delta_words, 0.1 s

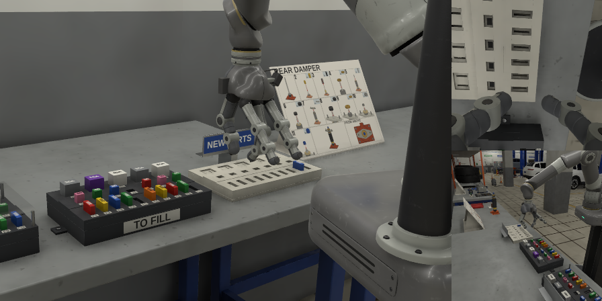R 52 350 1175, 2 100 -2, 62 -3 -78, 36, tips 0 -30 176, 30 125 157, 0 28 178, -30 124 157. Camera 1317, 1 29 96, 100 -4 0

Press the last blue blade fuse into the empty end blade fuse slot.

R right 37 up 1 away 33 tipaway 0 open 1t500500500i500500500m500500500r500500501
